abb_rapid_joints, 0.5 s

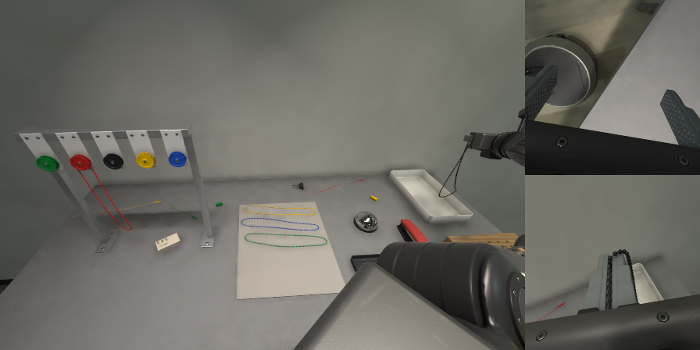R joints 135 126 -74 71 -57 -21 -126, 143 -984 312, 59 -74 -34, -78 -62 0, 3. L joints 135 46 -130 123 -70 22 -130, 440 340 255, 0 0 -100, 94 -34 0, 110. Torso joints 730. Base. Camera 115 -58 640, 60 -53 -60, -67 -75 0
T_ROB_R: MoveAbsJ [135.4,125.8,-74.4,71.1,-57.0,-20.7,-125.6], vmax, fine, tool0;
T_ROB_R: g_MoveTo 2.7;
T_ROB_L: MoveAbsJ [134.6,46.0,-129.6,122.7,-69.8,22.1,-130.1], vmax, fine, tool0;
T_ROB_L: g_MoveTo 110.0;
Set_torso [729.8];
Set_base [0.0,0.0,0.0];

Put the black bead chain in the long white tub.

T_ROB_R: MoveAbsJ [140.4,128.4,-88.9,61.7,-51.2,-20.4,-131.7], vmax, fine, tool0;
T_ROB_R: g_MoveTo 0.0;
T_ROB_L: MoveAbsJ [134.6,46.0,-129.6,122.7,-69.8,22.2,-130.1], vmax, fine, tool0;
